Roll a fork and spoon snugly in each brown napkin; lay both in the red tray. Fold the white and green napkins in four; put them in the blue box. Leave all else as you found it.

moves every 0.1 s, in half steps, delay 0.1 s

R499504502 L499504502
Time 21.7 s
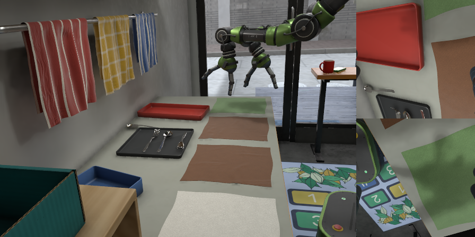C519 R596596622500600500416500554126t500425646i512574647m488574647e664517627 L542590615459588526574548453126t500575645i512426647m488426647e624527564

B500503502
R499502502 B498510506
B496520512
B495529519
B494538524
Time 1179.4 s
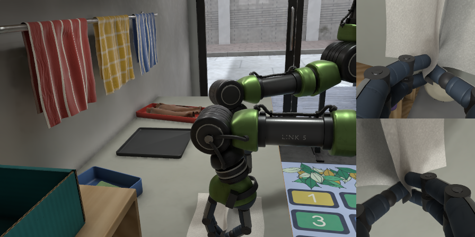C519 R526613441469595507408468522000t500484644i512496644m488496644e612543457 L512613382468595507592532478000t500520643i512508642m488509642e596545357

R504454516502478516500 L549454509501478514500
R506460517501476512500 L557460513501476512500
R507462519502474510500 L561462514502474510500
R507464519502474510500 L561462516502474510500
R507464519502474510500 L561464516502474510500
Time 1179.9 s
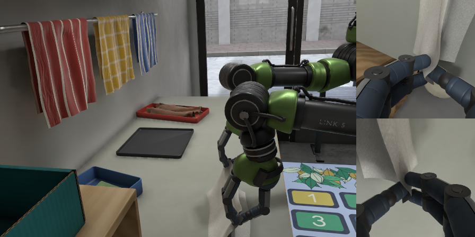C519 R526604443458591503410458509000t500484644i512496644m488496644e619544459 L520604383458591503590542491000t500520643i512508642m488509642e611545353

R511472520500476508500 L564472520500476508500
R515482521499476506500 L567482523499476506500
R519488520499476504500 L568488527499476504500
R519492520501476504500 L569492529500476502500
R519492520501476504500 L569492529500476502500
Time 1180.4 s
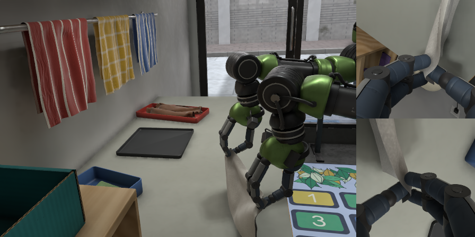C519 R528598447452588495413452491000t500484643i512496644m488496644e625545460 L535597387452588494587548509000t500520643i512508643m488509642e621544346

R519492520500476502500 L571492530500476502500
R521492520500476502500 L570492529500476502500
R519492520500478502500 L566492528501478504500
R515494513500484502500 L548496520500484502500
L527498510
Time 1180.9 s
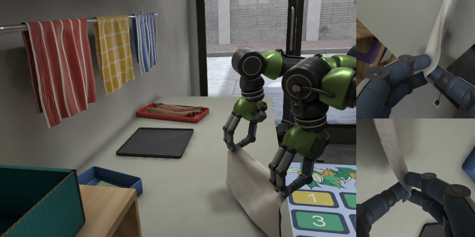C519 R532596451452587486416451476000t500484643i512496644m488496644e630545461 L549596393452587486583550524000t500520643i512508643m488509642e623542338

hold
hold
hold
hold
hold
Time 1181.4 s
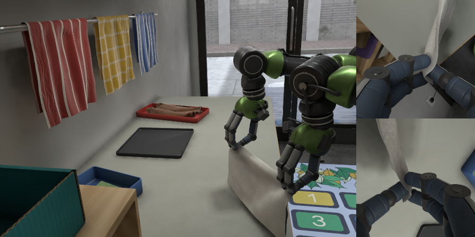C519 R533596452453587485418450473000t500484643i512496644m488496644e631545461 L552596394453587484582550527000t500520643i512508643m488509642e623542336

hold
hold
hold
hold
hold
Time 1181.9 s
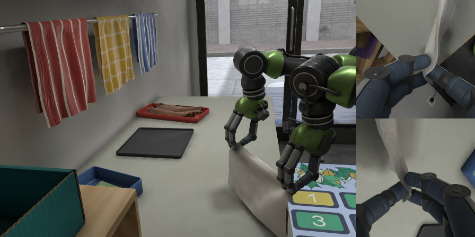C519 R533596452453587485418450473000t500484643i512496644m488496644e631545461 L552596394453587484582550527000t500520643i512508643m488509642e623542336

hold
R496502499 L493500497
R489504496 L485502495
R485506495500500498500 L478506493501500498500
R482508494501500496500 L475508491501500496500
R477516491503500493500 L473514490503500493500
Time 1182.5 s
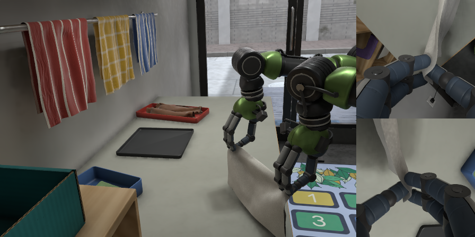C519 R531596452453587485417450473000t500484643i512496644m488496644e629545461 L550596394453587484582550527000t500520643i512508643m488509642e623542338

R473522490504500491500 L469522489504500491500
R469528489503500487500 L466528487504500489500
R466528487505500486500 L466530487505500486500
R466528487505500486500 L466530487505500486500
R468528487505500486500 L466530487505500486500
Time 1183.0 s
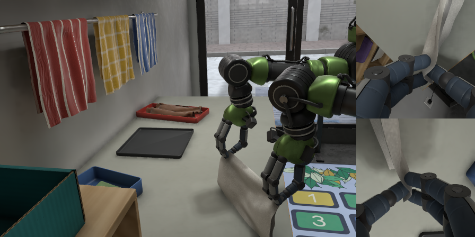C519 R525601450459590487414457472000t500484643i512496644m488496644e619544460 L543601392459590487586543528000t500520643i512508643m488509642e621544344

R468528487505500486500 L468530487503500487500
R469528489503500487500 L469528489503500487500
R469528489503500487500 L469528489503500487500
R469528489503500487500 L469530489505500486500
R469530489504500489500 L467532489504500489500
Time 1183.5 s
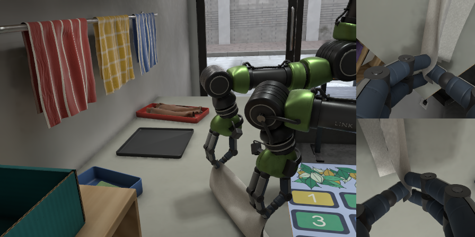C519 R518608448468594490410467471000t500484643i512496644m488496644e606541458 L536607389468594489590533529000t500520643i512508643m488509642e614545350

R469530489504498491500 L468532487504500491500
R469532489504498493500 L467532489503500493500
R466532487503500493500 L469532489503500493500
R466532487503500493500 L469532489503500493500
R469532489503500493500 L469532489503500493500
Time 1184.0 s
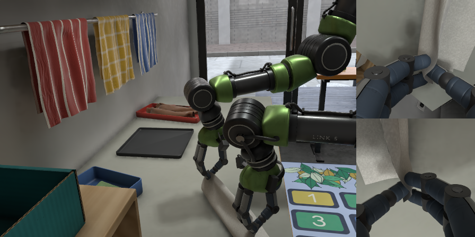C519 R511615445475597492408474470000t500484643i512496644m488496644e593536456 L529615387475597492592526530000t500520643i512508643m488509642e606545354

R471528490 L471532488
R475526491500500500500 L473528490
R477524491 L475526491
R478524493499500504500 L477524491
R477524491499500504500 L478526493
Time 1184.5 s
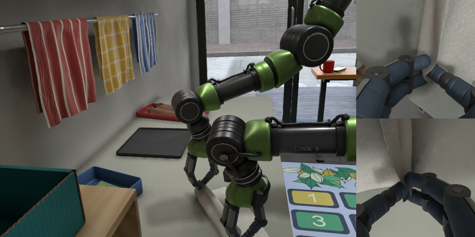C519 R505621443478597493408477469000t500484643i512496644m488496644e580529453 L522621385478597493592523530000t500520643i512508643m488509642e599545357

R478524493499500504500 L478524493
L484516493
R493506497
hold
hold
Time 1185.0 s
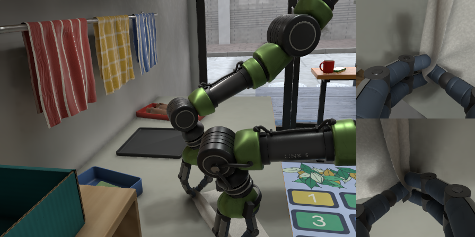C519 R501625442476597492408474470000t500484643i512496644m488496644e572522452 L518626384478597493593523530000t500520643i512508643m488509642e594544358

L502500501
hold
hold
hold
R502498500499500502500t500515494i500491495m500491495 L502498500i500505497m500504497
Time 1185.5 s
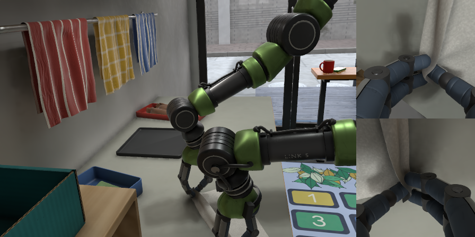C519 R501625442476597492408474470000t500484643i512496644m488496644e571522452 L518626384478597493592523530000t500520643i512508643m488509642e594544358

R500496500t500509498i500502499m500502499 L502496500t500492499i500493501m500492501
R498496500499500504500t500499501i500518502m500518502 L502494500t500498502i500480503m500477504
R496494499499500504500t500500502 L500494500t500498503i500477504m500480504
R496494499499500504500t500489503i500525502m500524502 Lt500510503i500476503m500475503
R497494497497500505500t500488502m500519501 L498494500t500509501i500480501m500481501
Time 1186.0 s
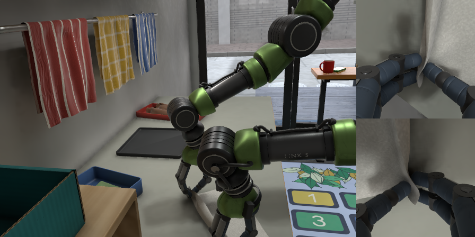C519 R500625442474596492409473470005t500485644i512508645m488507646e572523452 L518625383478597493592523530006t500517644i512494645m488493645e594544358

R493494497497500505500m500513500 L493494497i500488500
R489492496497500507500m500506500 L489494496499500502500
R486492495496500509500t500499499 L484496493
R484494493496500511500 L482496494499500504500
R484494493496500511500 L482494494
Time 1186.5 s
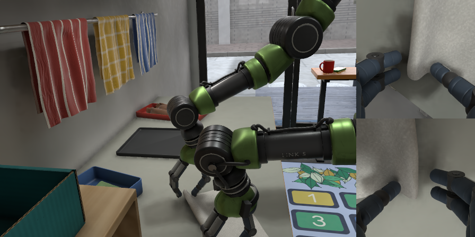C519 R497624441470595490410468470035t500474646i512525647m488525646e574524452 L516625383478597492592524530034t500526645i512475646m488475646e593544358

R482492494496500511500 L482494494499500504500
R484494493496500509500 L480494494499500504500
R482494494496500509500 L480496492499500504500
R480494494496500509500 L480496492499500504500
R480494494498500509500 L480498492499500504500
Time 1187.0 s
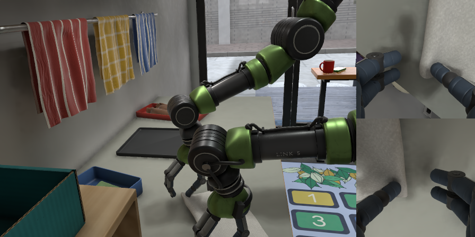C519 R493623439463592488412461471034t500474645i512525647m488525647e574524452 L512624382475596492592526530034t500526645i512475646m488475646e591544358

R482496492498500511500 L480496492497500505500
R482494492498500511500 L480496492
R486486495 L485486495499500504500
R491478496 L489478496499500504500
R493470497 L493470497497500507500
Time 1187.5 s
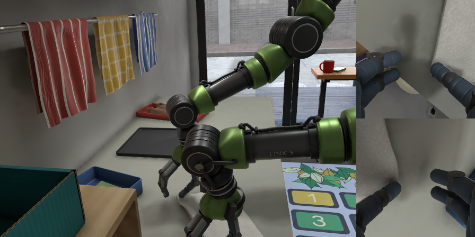C519 R489622438457589486415455472034t500474645i512525647m488525647e573524452 L507623380472596491591529530034t500526645i512475646m488475646e588543359

R495468497498500500500 L495468497497500507500
R496466499 L498466499497500507500
R498470499 L496468499
R498478499 L498476500499500504500
L500488500
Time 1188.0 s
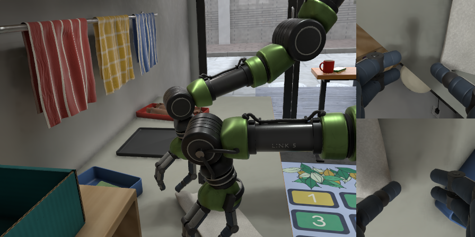C519 R487616437457589486415455472034t500474645i512525647m488525647e576525452 L506617379468594490590533529034t500526645i512475646m488475646e590544358

hold
hold
hold
R528488504500514500500t500497500i500502500m500502500 L501488504498512500500t500502500i500497500m500498500
R553478508501526498500t500495500i500504500m500505500 L500478508499526502500t500505500i500495500m500495500
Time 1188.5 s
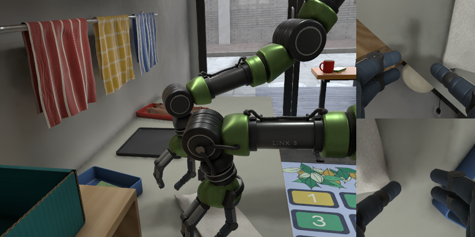C519 R487615437457589486415455472034t500474645i512525647m488525647e576526452 L505615379467594490589534529034t500526645i512475646m488475646e591544358

R575472511501536498500i500505500 L501470512499536504500
R581468512501538496500t500496500m500504500 L503466512499540504500t500504500i500496500m500496500
R583468511501540496500t500496500i500505500m500504500 L501466512499540504500t500504500i500496500m500496500
R580470510499540496500t500496500i500504500m500504500 L499466513499540504500t500504500i500495500m500496500
R575478503496540499500t500496500i500505500m500505500 L494474520503542503500t500504500i500495500m500496500
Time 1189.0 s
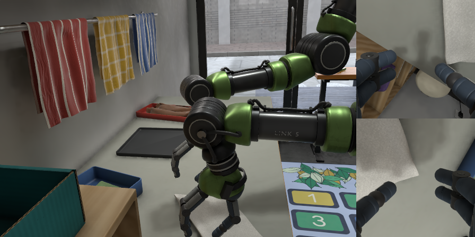C519 R501609439457590497410457494046t500468645i512531647m488531647e592536454 L505609382463593498593537505046t500532645i512469646m488469646e592544358

R568484494493540504500t500496500i500504500m500504500 L491482525505544503500t500504500i500496500m500496500
R565488487489540507500t500496500i500504500m500504500 L490486529505546505500t500504500i500496500m500496500
R562488483488540509500t500496500i500504500m500504500 L490488529505548505500t500504500i500496500m500496500
R561490481488540509500t500496500i500504500m500504500 L491488531507548504500t500504500i500496500m500496500
R561490481488540509500t500496500i500504500m500504500 L489488531507548504500t500504500i500496500m500496500
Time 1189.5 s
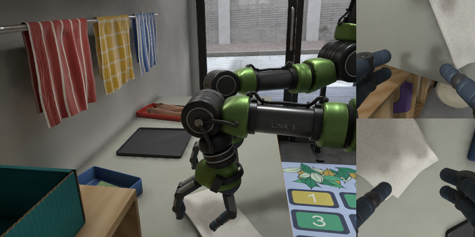C519 R515606437454589505414455523058t500462645i512537647m488537647e608542456 L503606387462592513589540477057t500538645i512463646m488463646e591544359

R561490481488538509500t500496500i500504500m500504500 L489490531507546503500t500504500i500496500m500496500
R557490482488538509500 L489490531507546503500
R549494480485538508500 L493494532504546501500
R537498475485536508500 L498496533501544498500
R528500473485534508500 L500500533499542496500
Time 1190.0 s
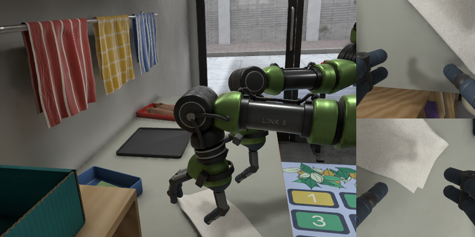C519 R526604433451587511427453550066t500458645i512541647m488541647e623545459 L501604394468590529576543451066t500542645i512459646m488459646e588543360

R525502474485534506500 L500500533499542494500
R524500472485534506500 L500500535499542494500
R524502472485534506500 L500500535497542495500
R524502472485534506500 L500500535497542495500
R525502474485534506500 L502500533497538495500
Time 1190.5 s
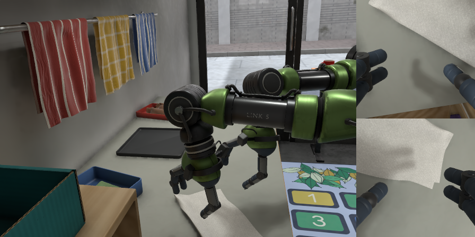C519 R531605428451586514444456570066t500458645i512541647m488541647e629545460 L501605401482592536559539429066t500542645i512459646m488459646e582542363

R518500481491524504500 L502500524499528494500
hold
hold
hold
hold
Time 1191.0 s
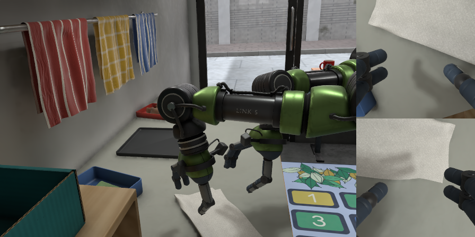C519 R533605425451586516455459579066t500458645i512541647m488541647e633545461 L501605405490592537549537421066t500542645i512459646m488459646e578540366

R499514494489504498500
R494528491480508494500
R491540488473510492500
R491544488471510492500
R490546486470510493500
R490544486470510493500
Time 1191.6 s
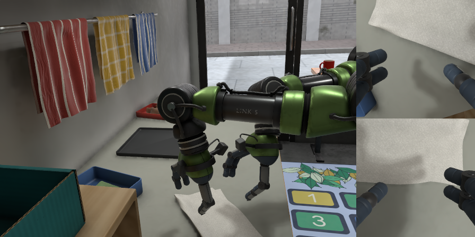C519 R532611423455589507458471586066t500458645i512541647m488541647e631545461 L501605405490592537549537421066t500542645i512459646m488459646e578540366

R490544486470510493500
R493544487471510492500
R496540491480508494500
R499532494
R500528498
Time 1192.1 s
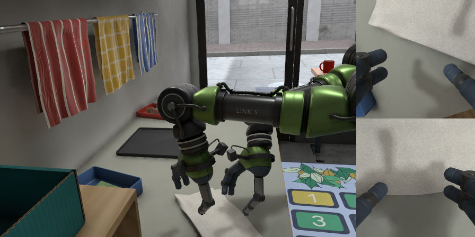C519 R530620420459591492463491592066t500458645i512541647m488541647e627545460 L501605405490592537549537421066t500542645i512459646m488459646e578540366

R502526500
R502524500
R502524500
R502516500
hold
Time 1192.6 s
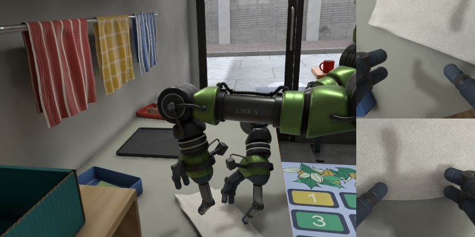C519 R530626419460591491464493593066t500458645i512541647m488541647e625545460 L501605405490592537549537421066t500542645i512459646m488459646e578540366

hold
hold
R498500499
R493500497t500500501
R489500496
R486500495
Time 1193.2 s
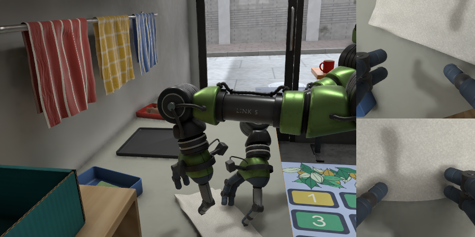C519 R529627419460591491464493593066t500458645i512541647m488541647e624545459 L501605405490592537549537421066t500542645i512459646m488459646e578540366

R486502495
R485502495
R485502495
R485502495
R486502495
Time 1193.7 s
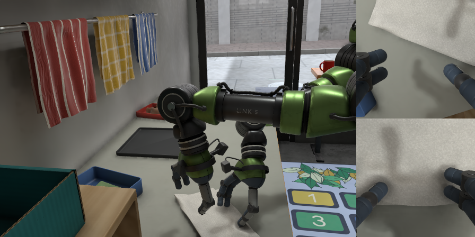C519 R526627418460591491463494593066t500458646i512541647m488541647e621544459 L501605405490592537549537421066t500542645i512459646m488459646e578540366

R486502495
hold
R493502497
hold
hold
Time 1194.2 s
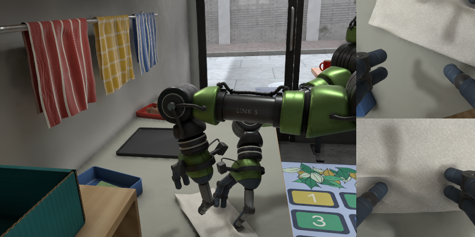C519 R524627417460591490463494593066t500458646i512541647m488541647e618544458 L501605405490592537549537421066t500542645i512459646m488459646e578540366

hold
R500502500500500500500
R500504500498498499500
R498504500498494499500t500500499
R496502499498490500500
R493502497500488500500
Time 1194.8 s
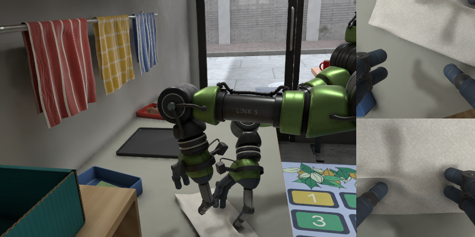C519 R524627417461591489462495592066t500458646i512541647m488541646e617544458 L501605405490592537549537421066t500542645i512459646m488459646e578540366

R493502497500486500500
R493502496500484500500t500500501
R493502497498484500500
R495502497498484500500
R493502497500484500500
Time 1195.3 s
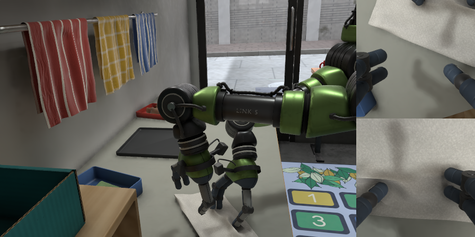C519 R522627417462591485453495588066t500458645i512541647m488541646e614543457 L501605405490592537549537421066t500542645i512459646m488459646e578540366

Rm500501501
R498502499500494500500
hold
hold
hold
R502496500500502500500 L500508502494502499500
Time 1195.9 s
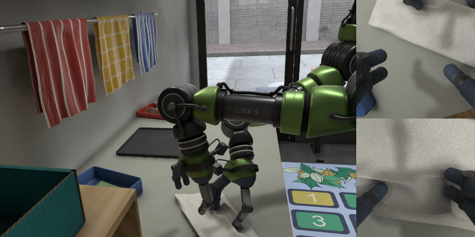C519 R521627417463591482447495585066t500458646i512541647m488541646e611543457 L501605405490592537549537421066t500542645i512459646m488459646e578540366

R504488501500506502500t500500499 L499516506489504496500
R506482501500508502500 L500520508484504493500
R509480502500510502500 L500522510482504492500
R515484505500512500500m500499500 L505528511480508492500
R522490507500512500500t500500501 L505534513480514494500
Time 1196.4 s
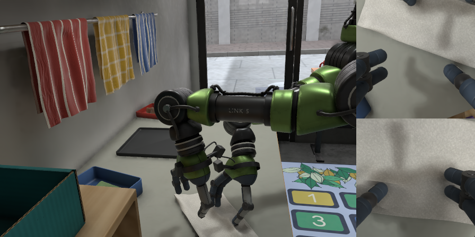C519 R522625417462591485451494587066t500458645i512541647m488542647e614543457 L501609406494596529548528417066t500542645i512459646m488459646e574538369

R529498510500514500500 L507540513480516494500
R529500512500514502500 L508544515480518494500
R529500512500514500500 L506544515480518494500
R529500510500512500500 L506544515482516494500
R520504508500510500500 L507540513483514496500
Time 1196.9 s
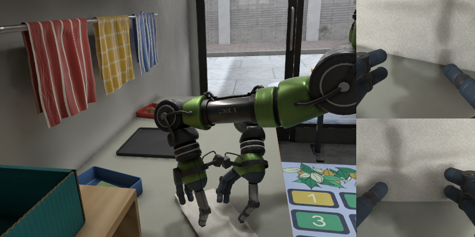C519 R527624419461591488460494592066t500458646i512541647m488541647e622545459 L502618409501599515538513409066t500542645i512459646m488459646e567534376

R513510503 L507536511485510495500
R506512501 L506534509485508497500
R504514499 L506530507487506499500
L505520505
hold
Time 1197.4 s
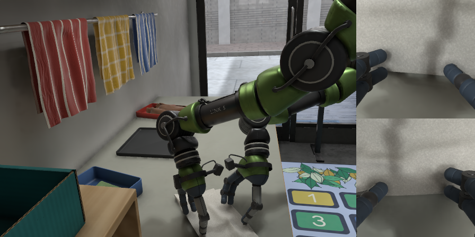C519 R529626420460591490463494593066t500458646i512541647m488541647e625545460 L503626411505600504532502405066t500542645i512459646m488459646e558526385

L504502499498502500500
hold
hold
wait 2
L502500500499500502500
L502502500499500504500
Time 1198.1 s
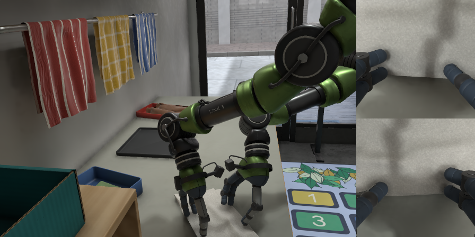C519 R529627420460591490463494593066t500458646i512541647m488541647e624545459 L503627411505600503531501405066t500542645i512459646m488459646e556524387

L502504500499500504500
L500502498
L497500497
L493498496
L493498496
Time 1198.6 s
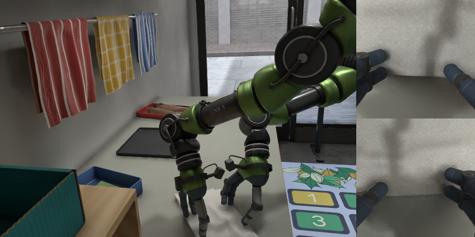C519 R529627420460591490463494593066t500458646i512541647m488541647e624545459 L502627411503600502531501405066t500542645i512459646m488459646e556524387

L491498496
L495498495
L495498495
hold
hold
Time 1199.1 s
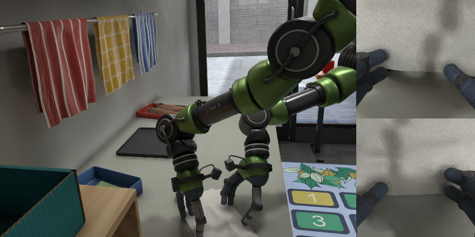C519 R529627420460591490463494593066t500458646i512541647m488541647e624545459 L501627410503600502531501405066t500542645i512459646m488459646e553521388

hold
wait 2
L511496502
L517496504
L526496506
L527494508
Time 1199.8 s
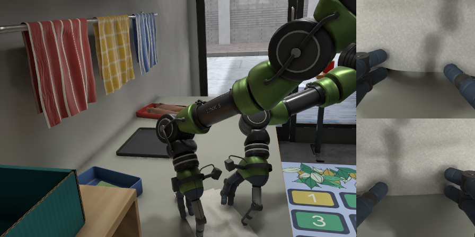C519 R529627420460591490463494593066t500458646i512541647m488541647e624545459 L501627411503600502531501405066t500542645i512459646m488459646e555523387

L520498506
hold
L504502501
L502504500
L497502497
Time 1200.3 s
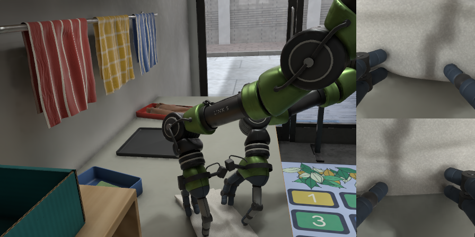C519 R529627420460591490463494593066t500458646i512541647m488541647e624545459 L504627412502600502531501405066t500542645i512459646m488459646e559526386

L493502496
L490500494t500499500
L488500493
L488500493
L486500493500500502500
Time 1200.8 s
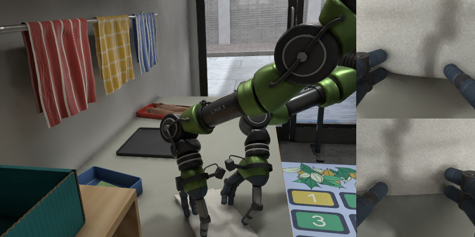C519 R530627420460591490463494593066t500458646i512541647m488541647e624545459 L503628411503600502531501405066t500542645i512459646m488459646e556524387

hold
Lt500500501
hold
hold
hold
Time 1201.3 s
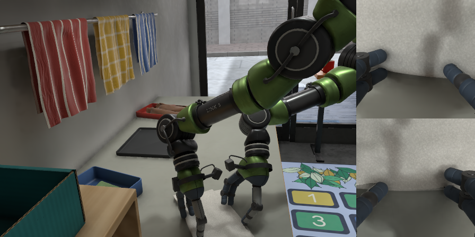C519 R529627420460591490463494593066t500458646i512541647m488541647e624545459 L501627410502600501531501405066t500542646i512459646m488459646e553521388

hold
R497498497499500504500
R493496496498500509500
R492496492495500514500
R490494492495500514500
R494498493
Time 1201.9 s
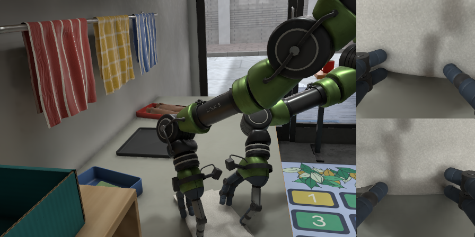C519 R528626419456589488464494593066t500458646i512541647m488541647e625545460 L501627410502600501531501405066t500542646i512459646m488459646e553521388

R497502497
R500508498499500502500
R500508498
R497504497499498504500
R493502496498498509500
